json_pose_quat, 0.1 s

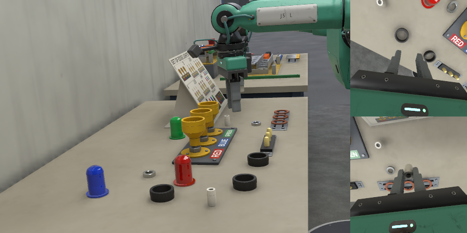R 480 -30 150, -1 0 -100, 0 -100 0, 19. L 462 623 205, -1 -1 -100, 30 -95 0, 34. Base. Camera 379 1703 442, 20 -95 -23, -98 -19 -8
{"right": {"position": [0.480, -0.030, 0.150], "rotation": [0.000, -1.000, 0.001, 0.005], "gripper": 0.019}, "left": {"position": [0.462, 0.623, 0.205], "rotation": [0.002, 0.988, 0.154, -0.005], "gripper": 0.034}, "base": [0.000, 0.000, 0.000]}

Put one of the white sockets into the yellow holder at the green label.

{"right": {"position": [0.503, 0.018, 0.162], "rotation": [0.002, -1.000, 0.000, 0.002], "gripper": 0.016}, "left": {"position": [0.481, 0.666, 0.175], "rotation": [-0.001, 0.983, 0.186, -0.003]}}
